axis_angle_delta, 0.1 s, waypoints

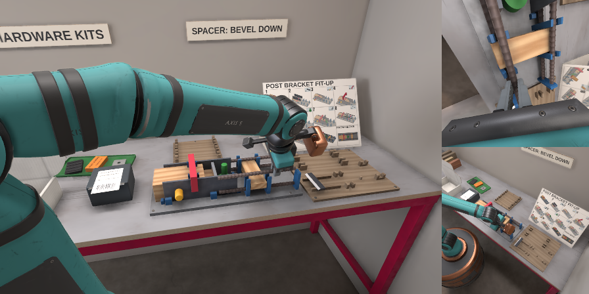R 593 -1 83, 32 21 -92, 55 76 36, 12. Camera 40 -315 510, 62 62 -49, 70 -72 -2

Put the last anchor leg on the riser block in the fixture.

position: 0.2 0.0 -1.7; rotation: 0.27 -0.71 -0.65 0.4; gripper: 0.0
